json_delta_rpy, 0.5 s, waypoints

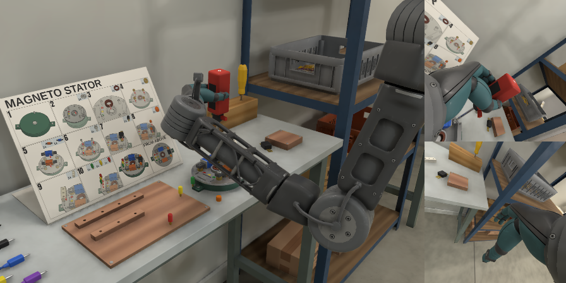R 384 -31 109, 0 0 -100, 100 0 0, 86, tips 15 -4 125, 24 97 125, 6 98 125, -10 40 66. L 468 455 222, 45 -88 -12, -89 -46 2, 35, tips 12 -23 123, 21 -73 126, 4 -74 126, -12 -75 122. Base. Camera -473 733 529, 88 -25 -41, -27 -96 1

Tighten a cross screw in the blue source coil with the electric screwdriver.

{"right": {"position": {"x": 0.2, "y": 0.3, "z": 0.1}, "thumb": {"thumb_x": 0.0, "thumb_y": 0.0, "thumb_z": -0.1}, "index": {"index_x": 0.5, "index_y": 0.2, "index_z": 0.0}, "middle": {"middle_x": 0.0, "middle_y": 0.2, "middle_z": 0.0}, "ring": {"ring_x": 0.0, "ring_y": 0.0, "ring_z": 0.4}}, "left": {"position": {"x": 0.1, "y": 0.7, "z": -3.0}, "rotation": {"roll": -0.2, "pitch": 1.0, "yaw": 0.0}, "grip": 0.21, "thumb": {"thumb_x": 6.1, "thumb_y": -44.0, "thumb_z": -20.9}, "index": {"index_x": -1.0, "index_y": 26.9, "index_z": -9.2}, "middle": {"middle_x": 0.4, "middle_y": 14.9, "middle_z": -4.5}, "ring": {"ring_x": 0.5, "ring_y": 6.1, "ring_z": -1.2}}}
